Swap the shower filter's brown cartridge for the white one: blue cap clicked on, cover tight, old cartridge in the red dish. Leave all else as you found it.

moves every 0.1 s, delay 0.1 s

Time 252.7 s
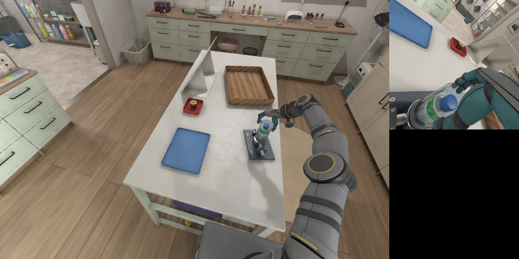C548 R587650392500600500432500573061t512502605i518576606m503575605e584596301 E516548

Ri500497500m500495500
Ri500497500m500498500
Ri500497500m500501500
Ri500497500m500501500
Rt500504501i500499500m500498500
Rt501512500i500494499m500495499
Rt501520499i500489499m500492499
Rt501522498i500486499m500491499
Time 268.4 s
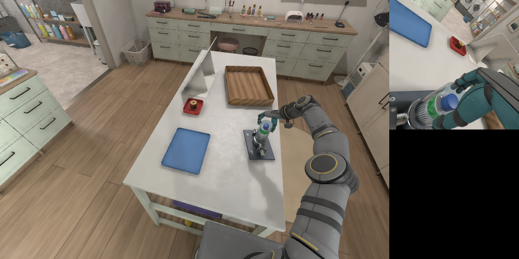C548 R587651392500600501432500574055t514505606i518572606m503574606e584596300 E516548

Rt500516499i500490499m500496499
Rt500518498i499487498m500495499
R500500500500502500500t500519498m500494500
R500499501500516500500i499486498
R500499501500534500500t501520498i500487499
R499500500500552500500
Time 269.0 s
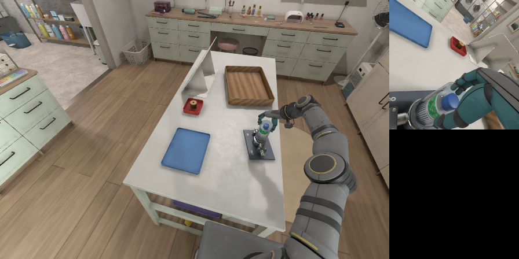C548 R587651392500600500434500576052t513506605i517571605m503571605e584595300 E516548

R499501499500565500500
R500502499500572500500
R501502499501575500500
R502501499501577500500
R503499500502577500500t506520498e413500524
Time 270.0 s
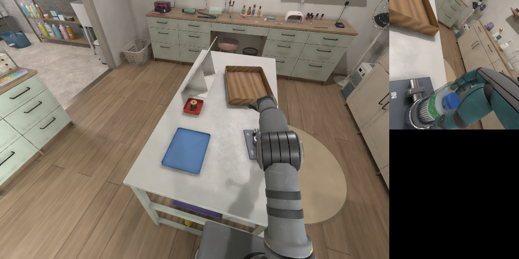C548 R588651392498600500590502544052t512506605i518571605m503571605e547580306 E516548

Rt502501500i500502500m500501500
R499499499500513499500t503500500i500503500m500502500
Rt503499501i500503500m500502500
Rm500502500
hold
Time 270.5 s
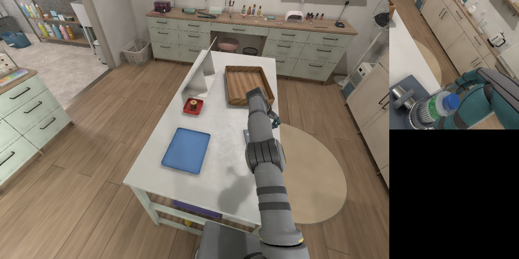C548 R587651393500600501600500504056t512504605i518573605m503573605e547594312 E516548

Rt500501500
Rt500499499i499502500m500502500
Rt500501500i499497500m500499500
Rt501511500i499491500m500496500
Rt500499500i500501500m500501500
hold
R501499499500499500500t500495499i500505500m500504500
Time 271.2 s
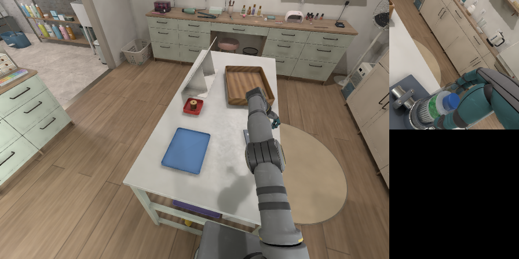C548 R587651393500600500600500504056t513505605i518574606m503574605e547595312 E516548

R501499500500486500500t500495499i500505500m500504500
R501499500500470500500
R500499499500452500500t500498500
R499500498500438500500
R499500497500430501500
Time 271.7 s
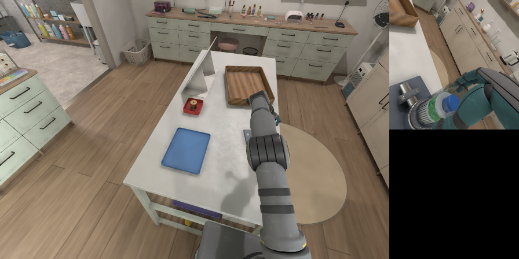C548 R588651393500600500593500536066t512500604i518579606m503578605e545586309 E516548

R498501498500426500500
R498500499501424500500
R498497500502423500500
R500493501503423500500
R503489502504424501500t500501500m500499500
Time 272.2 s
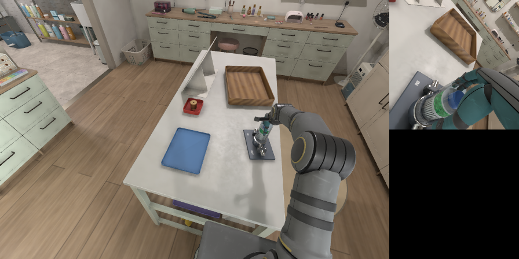C548 R586654392500600496520504598066t512500605i518579606m503579605e564572298 E516548

R505488502504428502500
R507491501504433503500t500508501i500496501m500497500
R507495499503450503500t500502500i500498500m500498500
R506499497501470503500t500506500i500498500
R504500498500486502500t499514500i500494500m500497500
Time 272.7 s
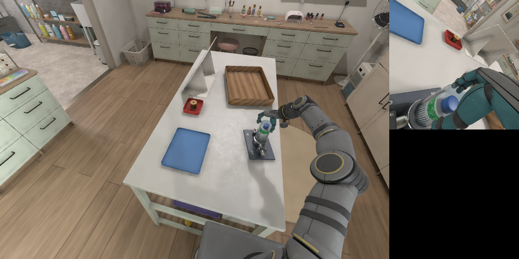C548 R586650393501600500438501578062t514501605i518577606m503576605e585591298 E516548

Rt500520499i500490500m500494499
Rt499517499m500495499
Rt499518499i500492500m500496500
Rt499518499
Rt499523497i500487499m501493500
hold
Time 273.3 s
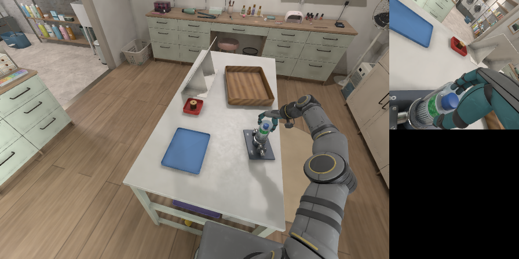C548 R587650392501600500432500573053t515507605i518572606m503572605e584596301 E516548

hold
R500500500500513501500m500494499
R499500500500530501500
R499501500499549501500t500523497
R499502500499563501500
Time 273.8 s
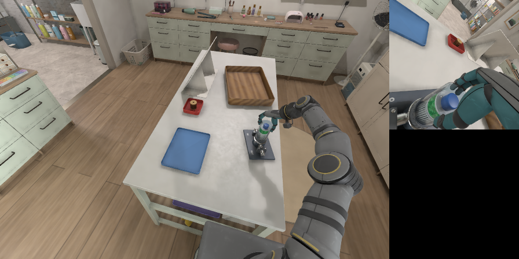C548 R587650393501600500440500580052t514506605i518571606m504571605e585592298 E516548

R500503500500572501500
R501503499501576501500t504524497i499490499
R503502499501577501500
R504500500502578500500t508523497
R504499501502578499500t503521497e421517527
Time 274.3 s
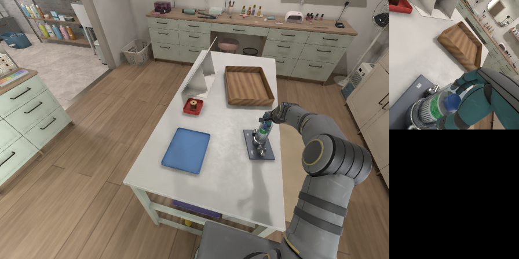C548 R586651393500600498525502597052t510508605i518572605m503573605e567572298 E516548

R503498502501578498500
R502498502501574497500
R502498502501568497500
R501499500501553497500t500511500i500495500m500497500
R500499499500533498500t501501500i500502500m500501500
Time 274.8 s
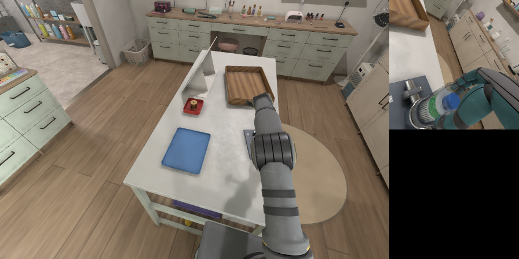C548 R588651393498600500595502532052t512506604i518571605m503571605e546584308 E516548

Rt502501500i500503500m500502500
Rt503500500i500503500m500503500
Rt502499500i500503500m500503500
Ri500503500m500503500
Rt501499500i500501500m500501500
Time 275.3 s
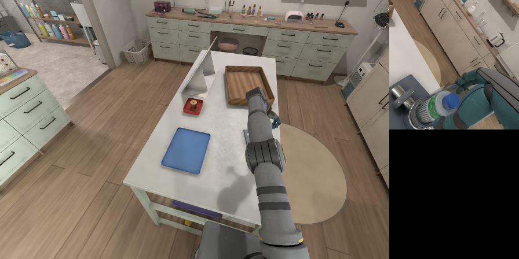C548 R587651392500600500600500504057t513505604i518574606m503574605e547594312 E516548

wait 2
Rt500499500
hold
R501500500500490500500t499496500i500503500m500503500
R501500500500473500500
R500499500500455501500
R500499499500440501500
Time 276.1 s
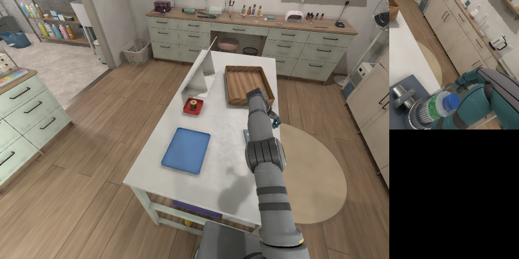C548 R588651393500600500599500513064t513501604i518578606m503577605e546591311 E516548

R499500498500431501500
R499501498501426500500
R498501498501424500500
R498498500502424500500
R499494501503424500500
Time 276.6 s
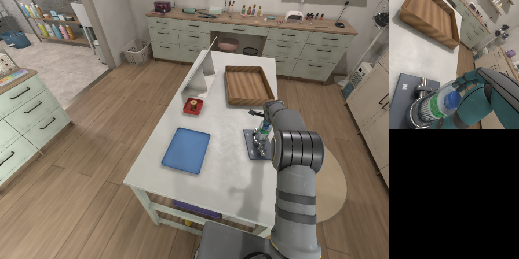C548 R587653392499600497553503585066t513500604i518578606m503578605e557573301 E516548

R502491502504424501500
R505489502504427502500t500502500m500499500
R507490502504432503500t500510500i500495500m500497500
R507494499503446503500t500502500i500499500m500498500
R506498498502465503500t500508500i500496500m500497500
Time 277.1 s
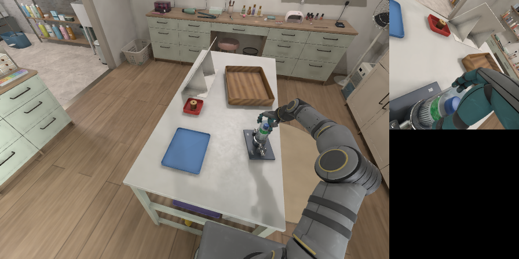C548 R585651393502600498457503590064t513501604i518578606m503577605e584586297 E516548

Rt498501500i500501500m501500500
hold
Ri500496500m500495500
Ri500496500
R501500499
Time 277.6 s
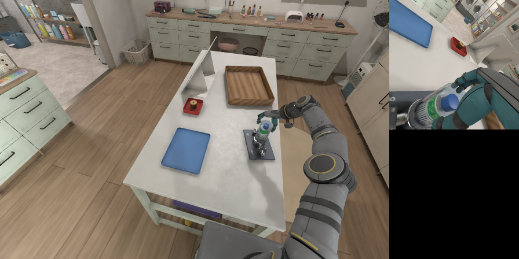C548 R587651393500600500432500573060t514502604i518576606m504575605e584597301 E516548

Ri500496500m500495500
Ri500496500m500495500
Ri500496500m501500500
Rt500507501m500498500
Rt501520499i499490499m500494499
Rt502532496i499482497m500489498
Rt502534494i499479496m500488497
Rt501534493i499478496m500486497
hold
R501499500500506500500
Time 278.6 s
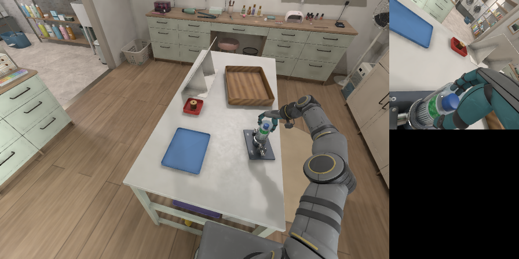C548 R587651392500600500432500573051t513506605i518569605m503569605e584597301 E516548

R501499501500517500500
R501499501500529500500
R501500500500539500500
R501500500500545500500
R501500500500549500500
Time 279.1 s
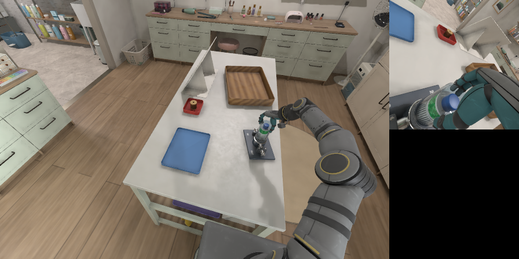C548 R587651393500600500457500590051t513505605i517569605m503569605e585588297 E516548

R501500499501542500500
R501499499501528500500
hold
R501499499500506500500
hold
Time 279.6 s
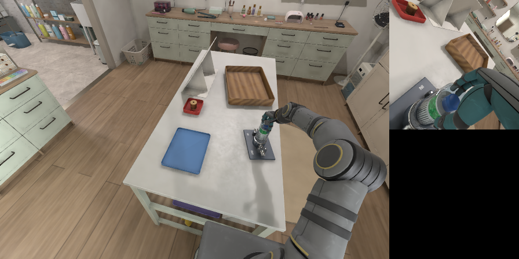C548 R587651392500600500499500600051t512506605i517569605m502569605e577575294 E516548

hold
hold
hold
R501500499499513500500
R501501500499527500500
R501500500500535500500
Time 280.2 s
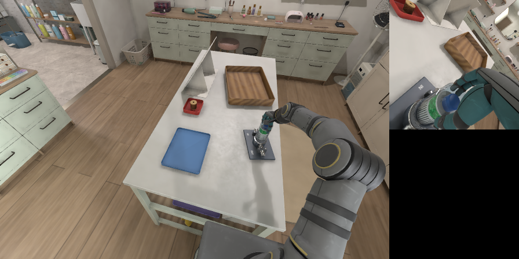C548 R587651392500600500502500600051t513506605i517569605m502569605e576575295 E516548

R501500499500537500500
R501500499500534500500
R501499499500531500500
R501499499500526500500
R501499499500523499500
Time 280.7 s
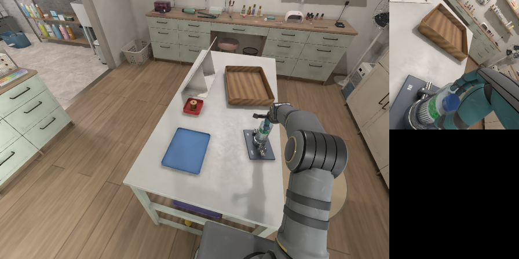C548 R587651393499600500546500589051t513506605i517569605m502569605e559571299 E516548

R500499499500520499500
R500499499500518499500
R500499499500517500500
R500499499500517500500
R500499499500517500500e491508506
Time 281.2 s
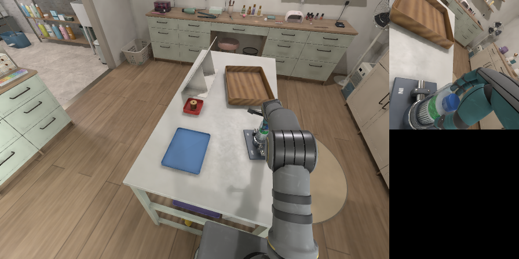C548 R587651392500600501568500573051t513506605i517569605m502569605e550574302 E516548

R500499499500516500500
R500499499500516500500
R500499499500516500500
R500499500499516500500
R500499500499516500500
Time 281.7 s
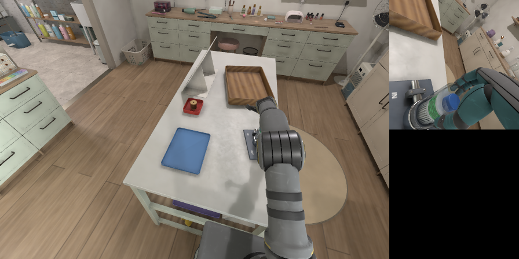C548 R587651393500600501582500557051t513506605i517569605m502569605e547577304 E516548

R500499499500516500500
R500499499500516500500
R500499499500516500500
R499499499500516500500
R499499499500516500500
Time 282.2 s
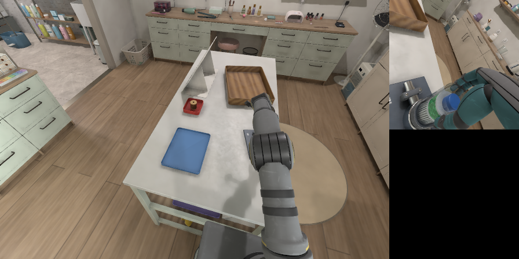C548 R587651393500600500593500537051t512506605i517569605m502569605e545582307 E516548

R499499500500516500500
R500499500500517501500
R500499499500516501500
hold
R499499499500506500500
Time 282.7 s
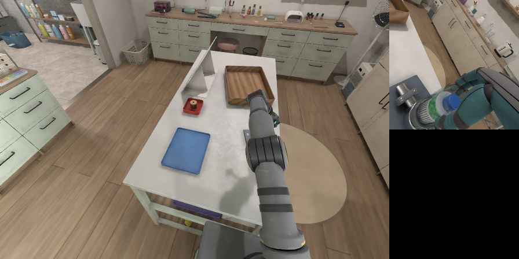C548 R587651393500600500599500516051t512506605i517569605m502569605e545589310 E516548

hold
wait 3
R500499499500500500500
hold
hold
hold
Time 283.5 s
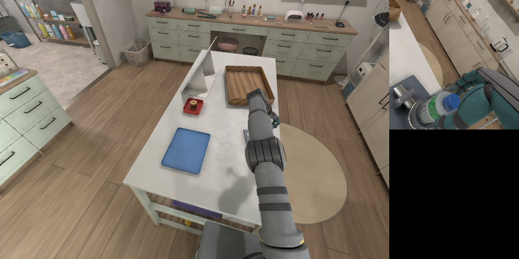C548 R588651392501600500599499511052t512505605i518570606m503570606e546591311 E516548

Rt501520498i500487499m501492499
Rt500503500i500498500m500498500
Rt500499500i500501500m500501500
Rt500499500i500501500m500501500
Rt500498500i500501500m500502500
Rt500498500i500502500m500502500
Rt500497500i499503500m500503500
Rt500498500i499503500
R501500500500494500500t500497500i500505500m500505500
R501500500500479501500
R500499500500463501500m501503500
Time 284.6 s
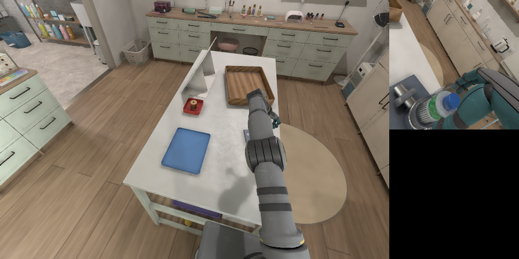C548 R587651393500600500599500514064t512500605i517577606m502576606e546591311 E516548

R499499500500449500500t501500500
R499499499500442500500
R499500499500438500500
R499500498501437500500
R499499499501436500500
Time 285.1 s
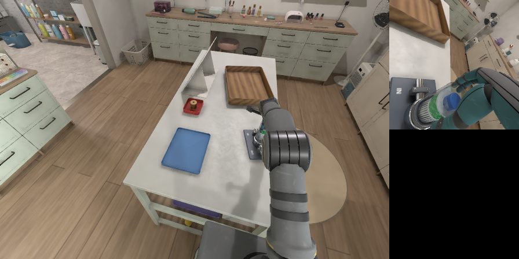C548 R587652393499600498567502574066t513500605i518578606m503578606e550575303 E516548

R500497500502436500500t500503500i500498500m500498500
R501495501502436501500t500507500i500497500
R503493502503443501500t500501500i500501500m500500499
R505492501503461502500t500504500i500498500m500499499
R505493500503479502500t500499500i500499500
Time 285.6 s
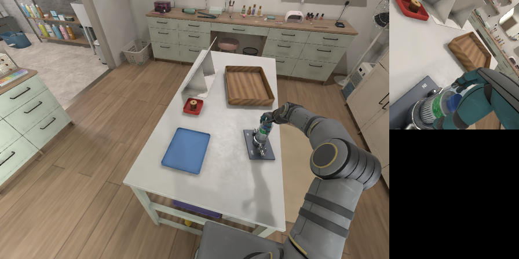C548 R586652392501600498491502600061t513503605i518577606m503577605e576576296 E516548

Rm500499500
Rt499499500i500498500m500496501
Ri500496500m500495501
Rm500495500
R500500500500500500500i500497500m500495500
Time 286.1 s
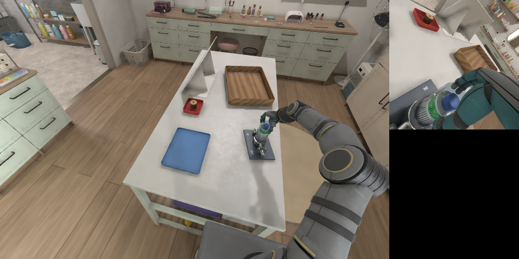C548 R587651392500600500479500598058t513503605i518573606m504573606e582580294 E516548

Ri500496500m500495500
Rm500499500
Ri500496500m500501500
Rt500510500i500495500m500496499
Rt501523498i500487498m500492498
Rt502534494i500479496m500487497
hold
Rt503534493i499477495m500486497
hold
Rm501486497
hold
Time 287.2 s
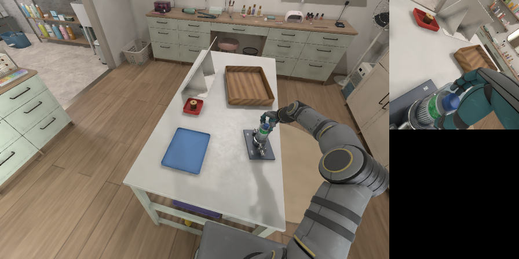C548 R587651392500600500479500598051t512506605i518569605m503569605e582580294 E516548

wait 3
R500499499
hold
hold
R500499499500505500500
R500499499500510500500
R500499499500514500500
R500499499500515500500
R500499499500516500500
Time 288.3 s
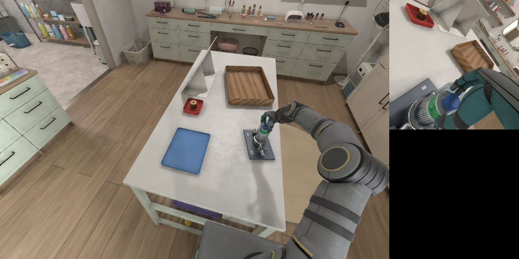C548 R587651392500600500489500599051t512506605i518569605m503569605e581578294 E516548

R500499499500516500500
R499499499500516500500
R499499499500516500500
R499499499500516500500
R499499499500517500500
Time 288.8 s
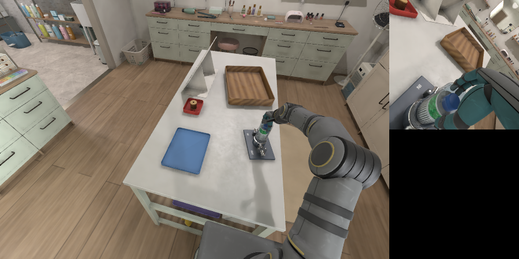C548 R587651392500600500510500599051t512506605i518569605m503569605e574574295 E516548

R500499499500517500500
R499499499500517500500
R499499499500516500500
R499499500500516500500
R499499500500516500500
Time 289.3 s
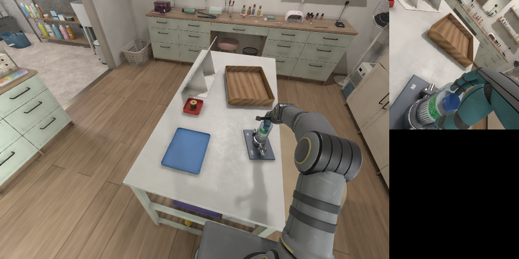C548 R587651392500600500532500595051t511506605i518569605m503569605e565571297 E516548

R499498500500517500500
R499498500500517500500
R499498500500517500500t505533493
R499498500500516500500
R499498500500516500500
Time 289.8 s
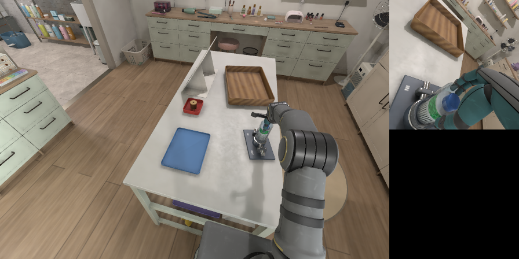C548 R587651393499600500552500586051t512506605i518569605m503569605e557571299 E516548

R499498500500516500500
R499498500500516500500
R498498500500516500500
R498498500500516500500
R498498500500517500500
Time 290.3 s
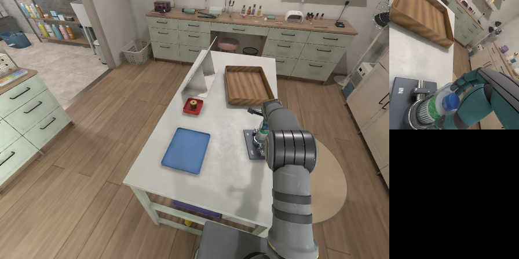C548 R587651392500600500568500573051t512506604i518569605m503569605e550573302 E516548

R498498500500517500500
R499498500500517500500t506533493
R499498500500517500500
R499498500500517500500
R499498500500517500500t508534493
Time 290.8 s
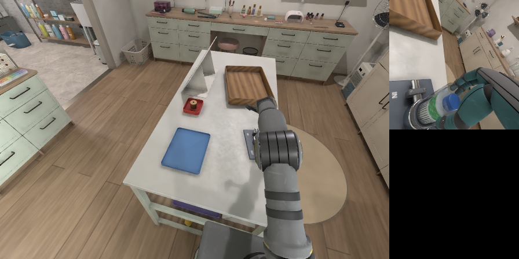C548 R587651393500600500583500556051t510506604i518569605m504569605e546577304 E516548

R498498500500517500500
R498498500500516500500
R498498500500514500500t510534493
R498498500500511500500
R498498500500508500500
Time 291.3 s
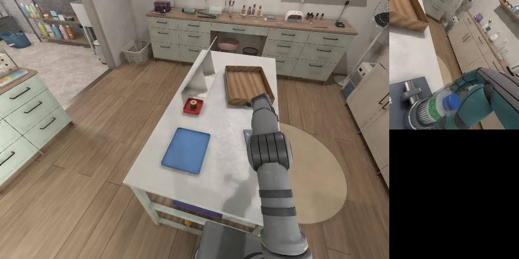C548 R587651393500600500592500539051t510506604i519569605m504570605e544582307 E516548

R498498500500507501500
R498498500500506501500
R498498500500507501500t512534493
R498498500500507500500
R498498500500507500500
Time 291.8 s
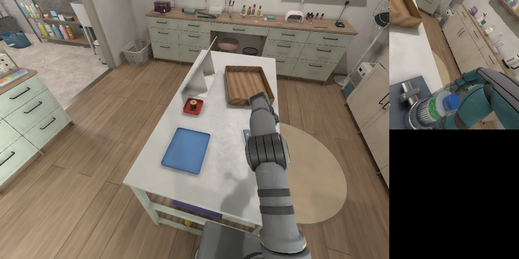C548 R587651393500600500595500532051t510506604i519569605m504570605e543584308 E516548

R498498500500507500500
R499499499500507500500
R499499499500507500500
R499499499500507501500t513534493i497478496m499485497
R500499499500500500500
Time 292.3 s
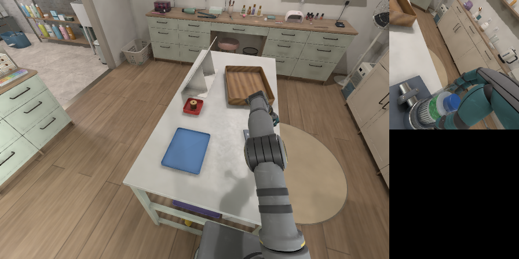C548 R587651393500600500597500525050t511506604i519569605m505570605e544586309 E516548

hold
hold
hold
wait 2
R500499499500505500500
R500499499500507500500
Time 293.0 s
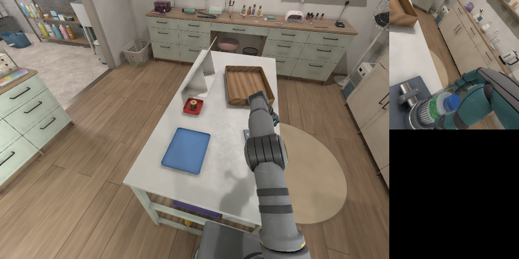C548 R587651393500600500596500527050t512506605i518569605m504570605e544586309 E516548

R500499498500507500500
R500499498
R500499498500504500500
Rt513534493
hold
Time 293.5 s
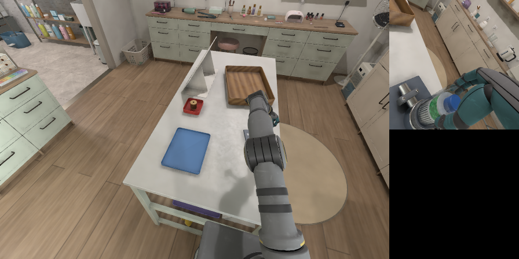C548 R587651393500600500597499523050t512506605i518568605m504570605e544588309 E516548

hold
Rt507517499i498489499m499492499
Rt499500500i500499500m500499500
Rt500499500i500501500m500501500
Rt500499500i500502500m500501500
Rt501498500m500502500
Rt500498500i499502500m500502500
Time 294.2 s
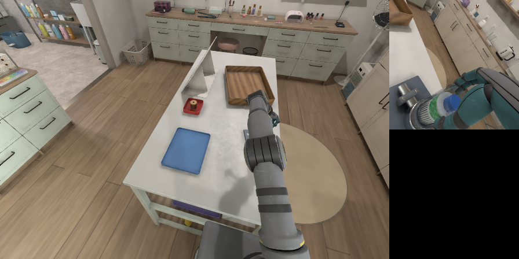C548 R587651393501600500598499521055t512504605i519571606m504572606e544588309 E516548

Rt500495500i499506500m500507500
Rt500497500i499507500m500505500
Rt501499500i500504500m499502500
hold
Rt500501500i500499500
Rt500501500
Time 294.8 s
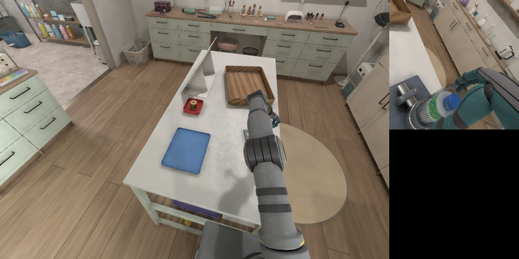C548 R587651393501600500598499521064t513501605i518577606m503577606e544588310 E516548

R501496500t500498500i500502500m500502500
R501489500
R501481500
R501474499
R499469494504500501500t500496500i500504500m500504500
R497466483511500502500
